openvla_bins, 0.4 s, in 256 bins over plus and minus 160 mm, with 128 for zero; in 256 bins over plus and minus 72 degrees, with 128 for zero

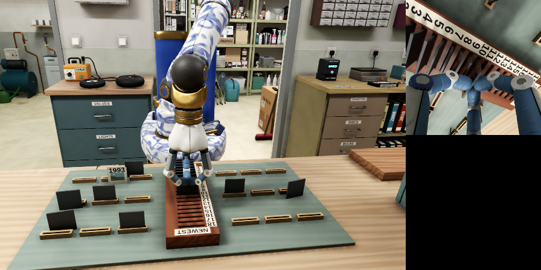R -35 112 641, -3 95 32, 13 32 -94, 3, tips 0 -11 133, 7 5 132, -7 5 133. Base. Camera 414, 2 -93 -37

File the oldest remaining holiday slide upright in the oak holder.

128 123 127 128 128 128 25 128 122 128 133 131 128 123 131 128 128 128 128
